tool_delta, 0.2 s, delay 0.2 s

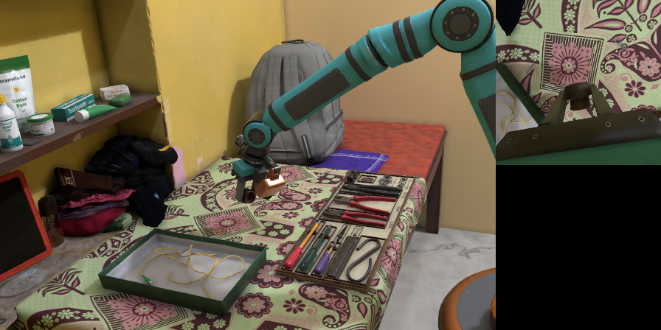R -56 618 1353, -26 94 22, 79 7 61, 44. Base. Camera 725, -3 36 93, 100 8 0

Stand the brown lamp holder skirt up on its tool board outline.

R492635485500466556496 B500500500
